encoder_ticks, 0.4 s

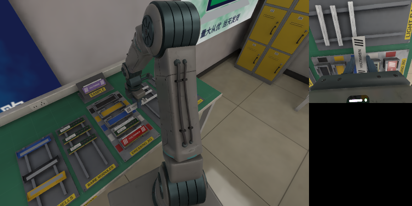R joints 17 27 16 116 -12 38 83, 505 -33 64, 0 -1 -100, -97 -23 0, 34. Torso joints 521. Base. Camera -7 116 674, 59 -29 -76, -44 -90 0
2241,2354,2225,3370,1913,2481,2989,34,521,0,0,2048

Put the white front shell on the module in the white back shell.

2129,2291,2230,3504,1920,2410,3115,25,521,0,0,2048
